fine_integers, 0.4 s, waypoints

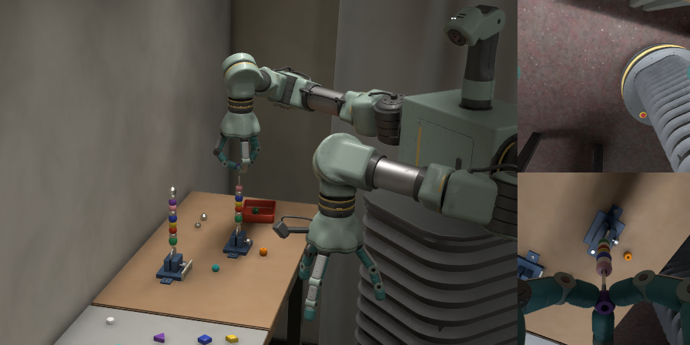R 339 -429 207, 0 0 -100, -71 71 0, 11, tips 0 -13 130, 12 6 131, -12 6 131. L 495 170 202, 0 0 -100, 0 -100 0, 142, tips 0 82 147, 71 -41 147, -71 -41 147. Base. Camera 1225 1135 844, -49 -81 -34, -86 51 2
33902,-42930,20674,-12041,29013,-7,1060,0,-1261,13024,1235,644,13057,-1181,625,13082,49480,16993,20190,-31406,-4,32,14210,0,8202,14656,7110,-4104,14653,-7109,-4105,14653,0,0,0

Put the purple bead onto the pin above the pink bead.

33929,-42929,18035,-12026,29013,-12,0,0,-352,12345,-314,-169,11879,327,-149,11889,49474,16988,20195,-31416,-7,20,14210,0,8202,14656,7110,-4104,14653,-7109,-4105,14653,6,17,4
